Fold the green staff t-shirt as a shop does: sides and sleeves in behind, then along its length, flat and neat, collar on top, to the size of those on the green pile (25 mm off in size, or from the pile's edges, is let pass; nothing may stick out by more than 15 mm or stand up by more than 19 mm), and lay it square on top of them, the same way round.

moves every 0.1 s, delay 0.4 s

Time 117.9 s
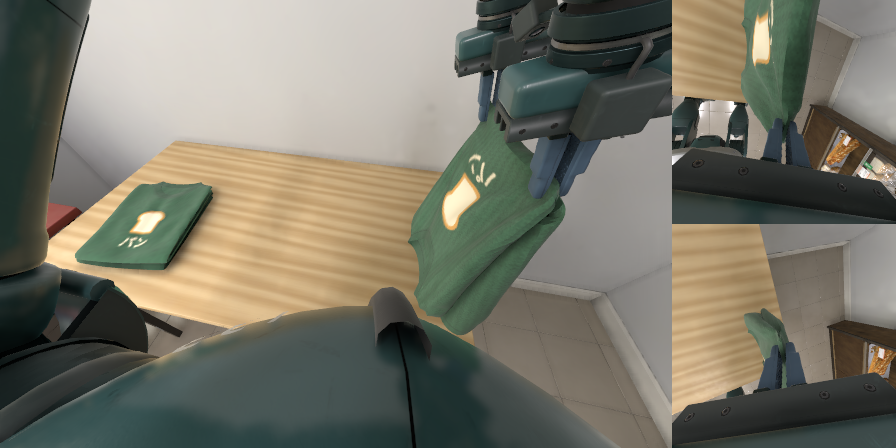C550 R569546351530595494593469481007e586502289 L559544296531595494593469480007e466488305 E512550

B500490500
B500491500
B500491500
B500492500
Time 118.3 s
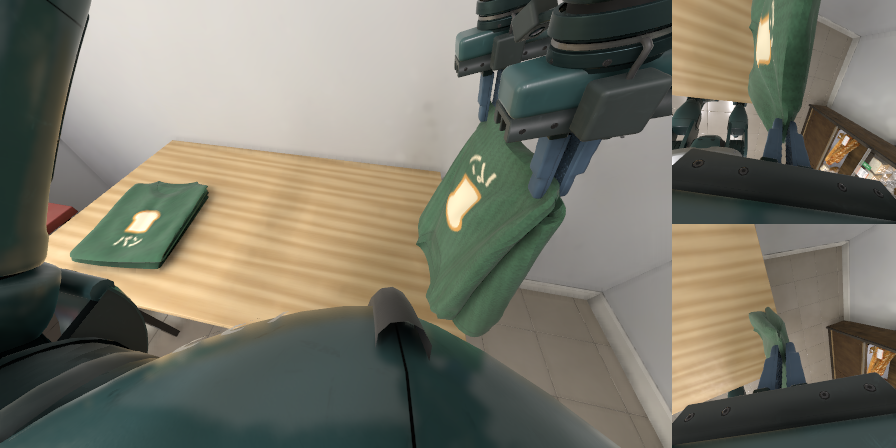C550 R569546351530595494593469481007e587502288 L559544296531595494593469480007e466488305 E512550

B500493500
B500494500
B500494500
B500495500
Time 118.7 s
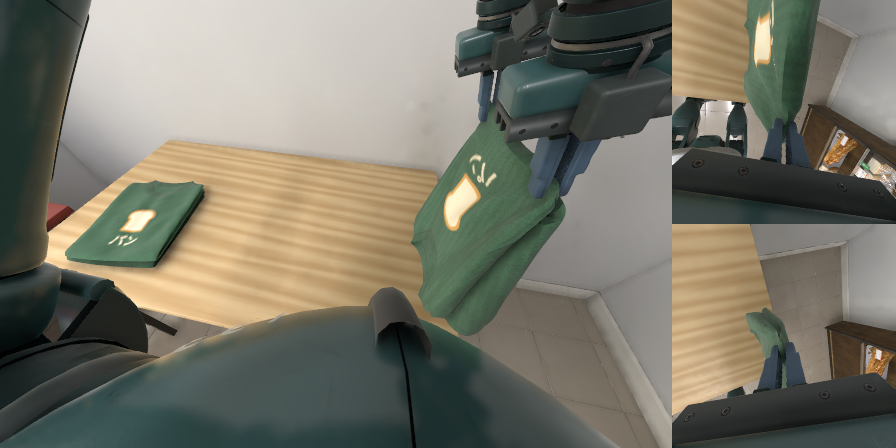C550 R569546351530595494593469481007e586502288 L559544296531595494593469480007e466488305 E512550

B500496500
B500497500
B500498500
B500498500
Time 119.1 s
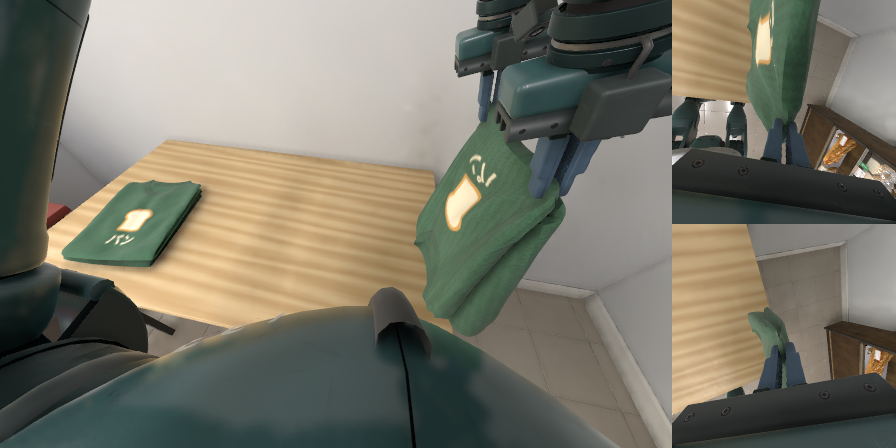C550 R569546351530595494593469481007e587502288 L559544296531595494593469480007e466488305 E512550

hold
hold
hold
hold
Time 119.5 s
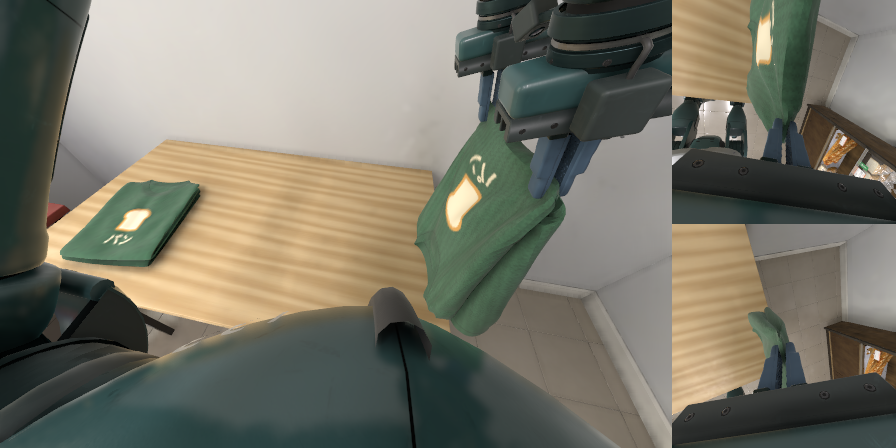C550 R569546351530595494593469481007e587502288 L559544296531595494593469480007e466488305 E512550

hold
hold
hold
hold
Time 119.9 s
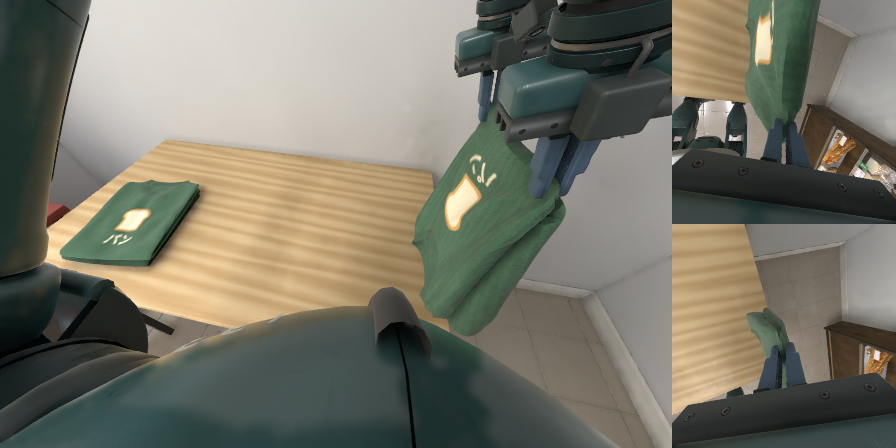C550 R569546351531595494593469481007e587502288 L559544296531595494593469480007e466488305 E512550

hold
hold
hold
hold
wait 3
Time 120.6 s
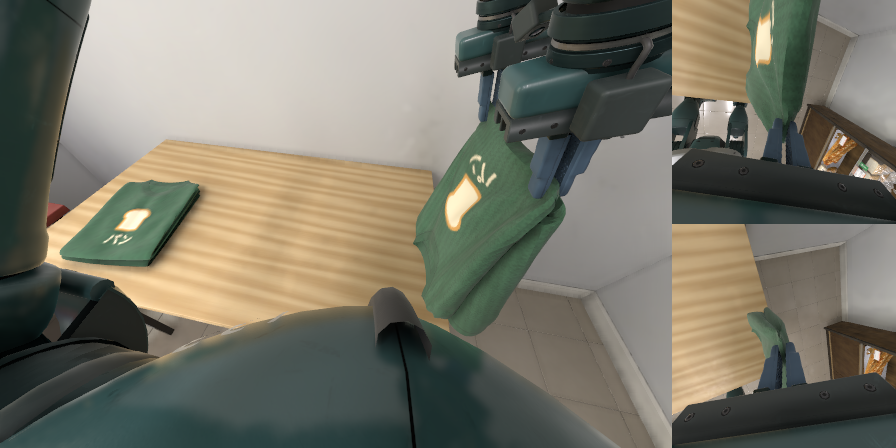C550 R569546351530595494593469481007e587502288 L559544296531595494593469480007e466488305 E512550

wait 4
R500503500 L500503500
R499507500 L499507500
R499509500 L499509500
R499510500 L499509501
R498511500 L498511501
R497512500 L497513500
R497513501 L497513500
R497514501 L497513501
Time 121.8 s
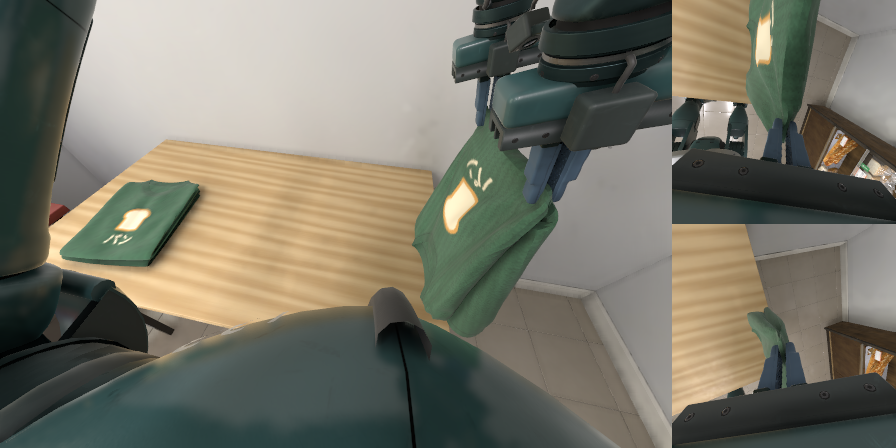C550 R568548351531595494593469481007e587503289 L559547296531595494593469480007e466489305 E512550

R496515501 L496515501
R495515501 L495516501
R493515501 L494516502e497501502
R492516501 L493515502
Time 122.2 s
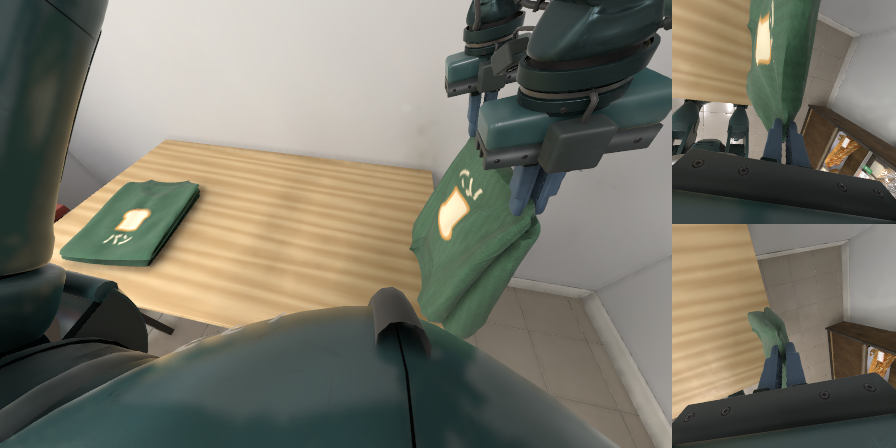C550 R567553351531595494593469481007e588505290 L558552296531595494593469480007e466490307 E512550

R491516501 L491516502
R489516502 L489516502
R487517503 L487516503
R486516503 L486517503
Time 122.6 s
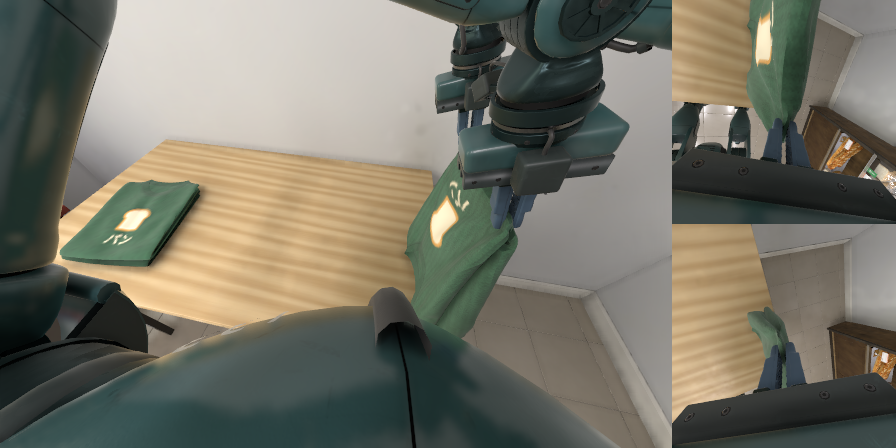C550 R565560351531595494593469481007e587508291 L556559296531595493593468480007e465492308 E512550

R484516503 L485517503
R483516503 L484517504
R483516503 L483516504
R483517504 L483517503e490500501
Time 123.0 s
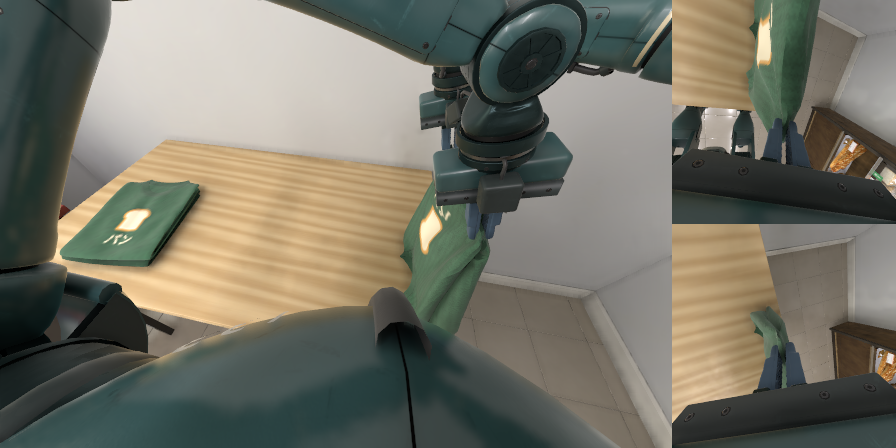C550 R560568352531595494593469481007e585511294 L551566297531595493593468480007e461493311 E512550

R484517504 L484517503e492499500
R484516503 L484517504e491503503
R484516503 L484517504501499501500e491504504
R485517503 L484517503e492504503
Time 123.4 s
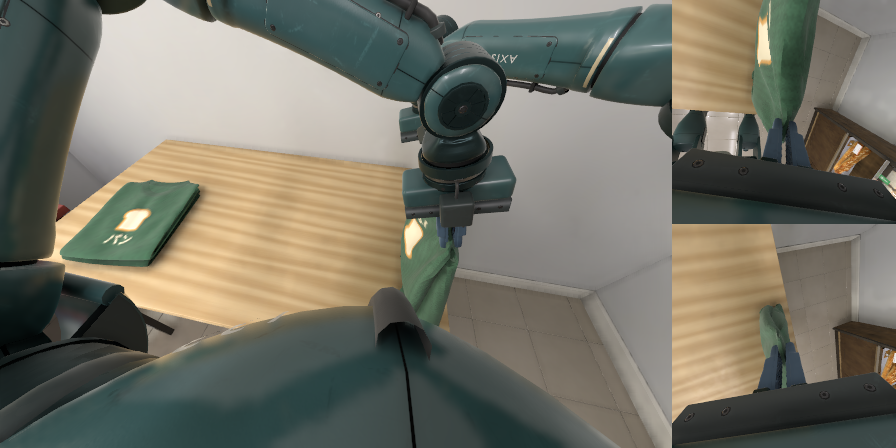C550 R553575354531595494593469481007e580515297 L544574299531595493593468480007e456495313 E512550

R485516503500500501500 L485516502e492503503
R485515503 L485516503e493503502
R485515502 L485516503500500501500
R486515502 L486515503
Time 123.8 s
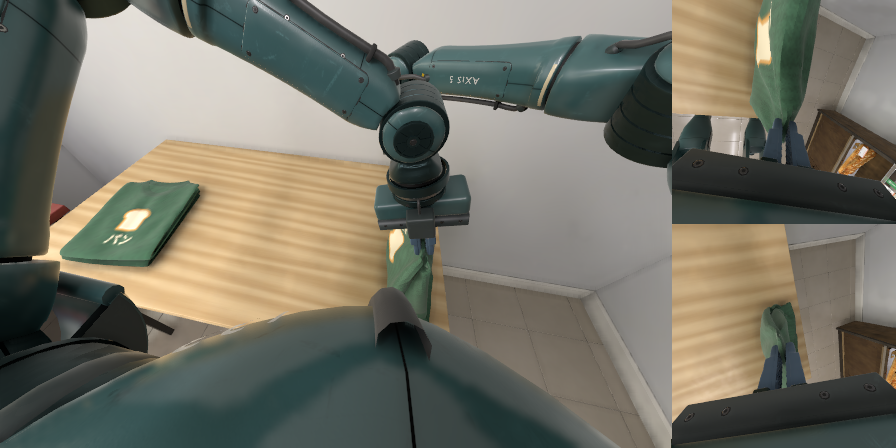C550 R546583355531595494593468481007e574520300 L537581300531595494593469480007e452496314 E512550

R487514503501499501500 L487514503
R486514502 L486514502500500501500
R487512502500500501500 L487513502
R488512502 L488512502
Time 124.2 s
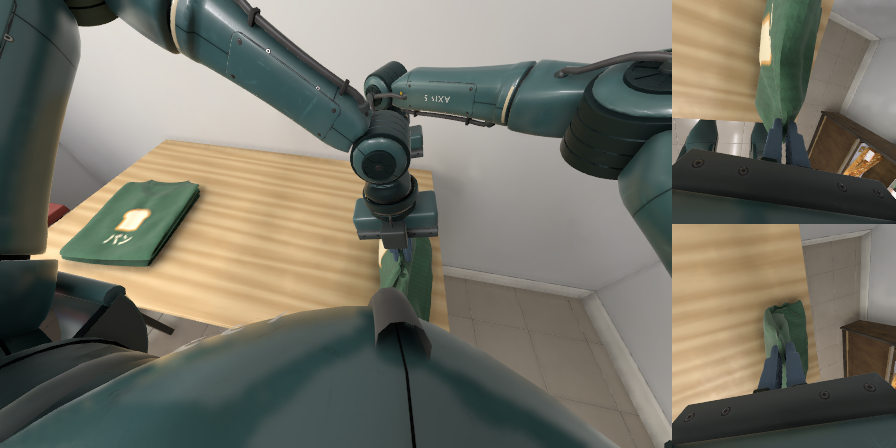C550 R539590357530595493593469480007e568525302 L530588301530595494593469480007e449497315 E512550

R488511502 L488511502500500501500
R489510502 L489510502
R490509502501500501500 L490510502
R491509501 L491509501501499501500e500499499
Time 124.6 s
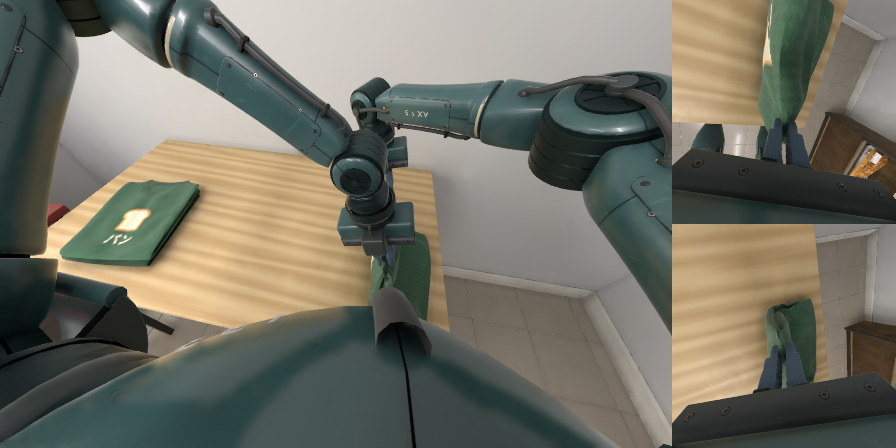C549 R533596358529596494594470480007e562529303 L524594303529595494593470480007e446499316 E512550

R492508501 L492508501e501498499
R493506501 L493507501500500501500e499500500
R493505501500499501500 L493506501e496504502
R495505501 L495505501e494506503
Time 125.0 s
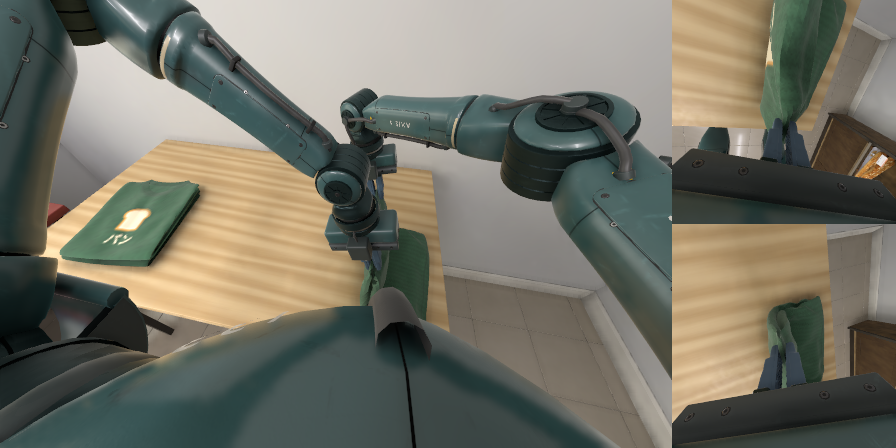C550 R529600359528596494594471480007e557533303 L519599303529596494593471480007e444501317 E512550

R498503501 L497503501e495505503
R499501500
R499500500500500500500
hold
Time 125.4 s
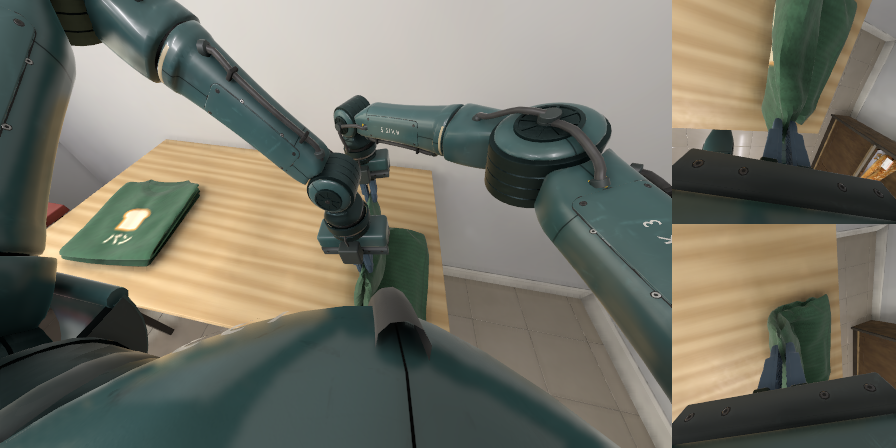C550 R525603359527596495594472481007e554535303 L516602304527596494594472480007e443501317 E512550

hold
hold
hold
hold
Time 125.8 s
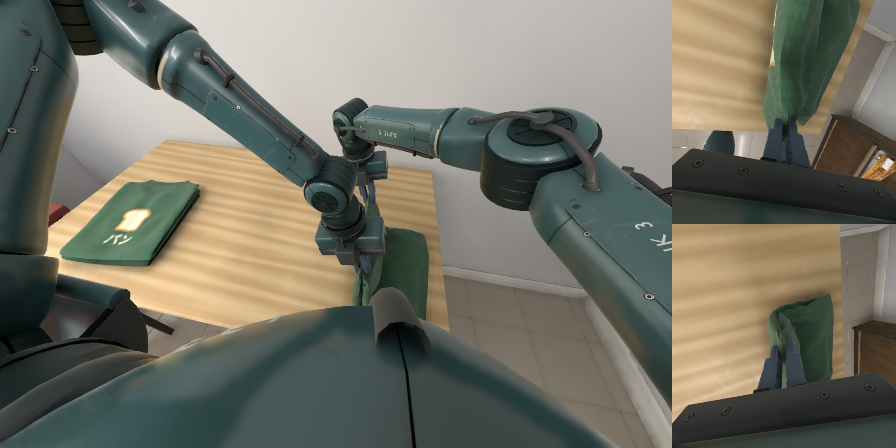C550 R524604359527596495594472481007e553536303 L515603304527596494594472480007e442503318 E512550

R501500500
R502500500 L501500500 B500501500
R503500499 L503500499 B500502500
R503499499 L504500499 B500504500
R504499499 L505499499 B500505500
R506500499 L505499499 B500506500
R507501499 L506500499 B500507500
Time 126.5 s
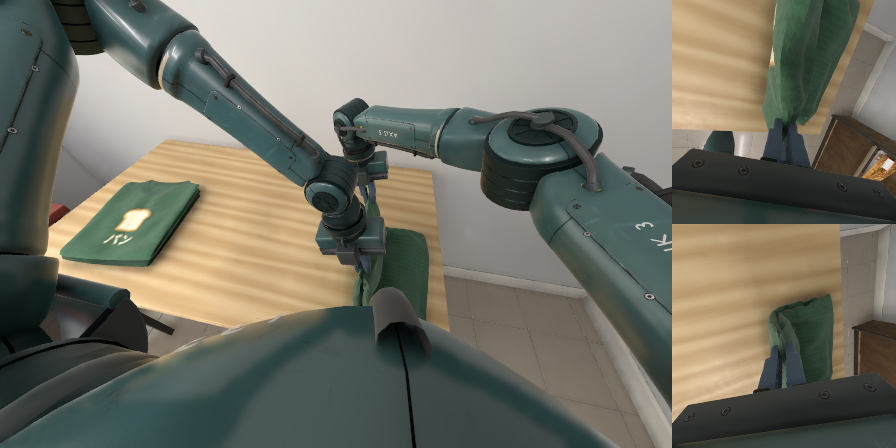C550 R525604359527596495594472481007e553536303 L515603304527596494594472480007e442503318 E512550

R508500498 L508500499 B500508500
R509500498 L509500498 B500509500
R510500498 L510500498 B500510500
R511500498 L511500498 B500511500
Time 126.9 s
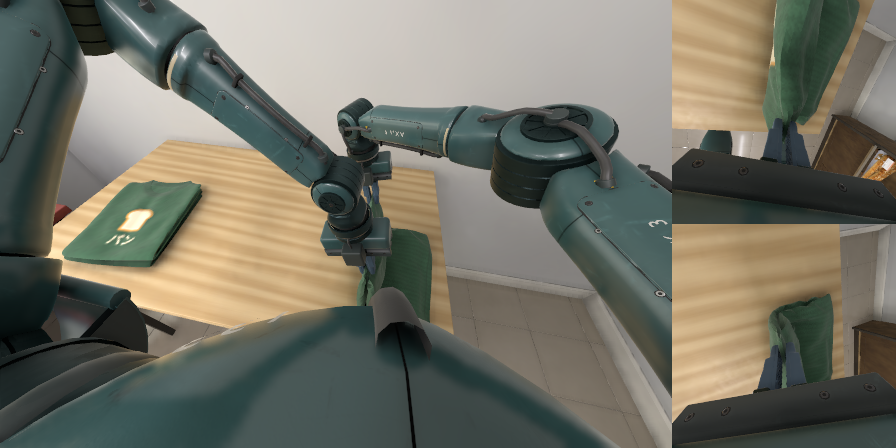C550 R527604359527596495594472481007e556535303 L518603304527596494594472480007e444503318 E512550

R511500498 L512500498 B500511500
R512500497 L512500497 B500512500
R513499497 L513499497 B500513500
R514499497 L514499498e514499498 B500514500
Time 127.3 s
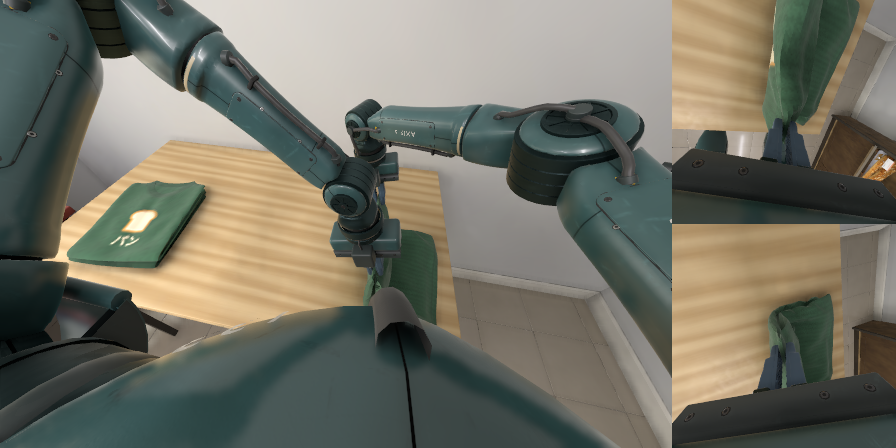C549 R531604358527596495594472481007e560534303 L521603303527596494594472480007e448503318 E512550

R514500497e512493498 L514500497 B500515500
R515501497 L515500497 B500515500
R515500497 L515500497 B500515500
R516500496 L516500497 B500516500
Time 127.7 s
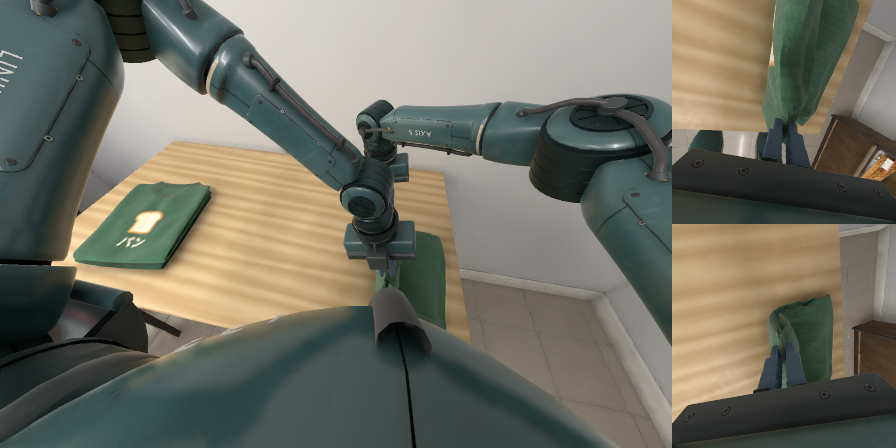C549 R536604357527596495594472481007e566533303 L527603302527596494594472480007e453504318 E512550

R516500496 L516499497 B500516500
R516500497 L516499497 B500517500
R516499497 L516500497 B500517500
R516499497 L516500496 B500517500
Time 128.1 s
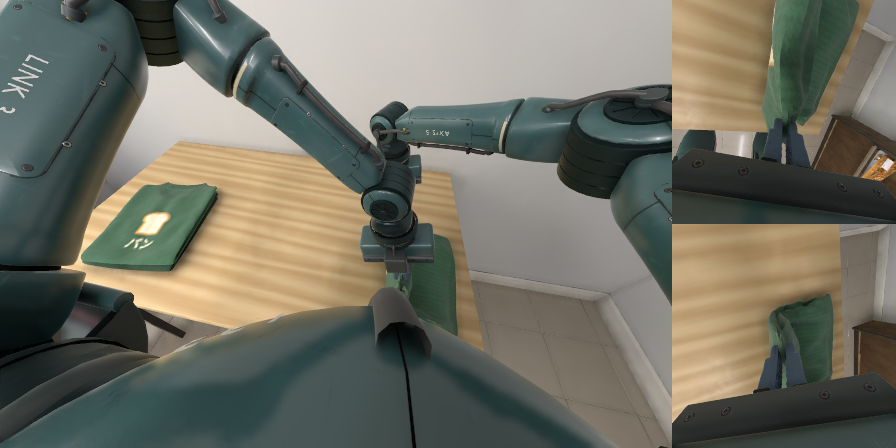C550 R544604355527596495594472481007e573530302 L534603300527596494594472480007e460505318 E512550

R516500496 L517500496 B500516500
R516500496 L517499497 B500516500
R516500497 L516500497 B500516500
R515500497 L515500497 B500516500
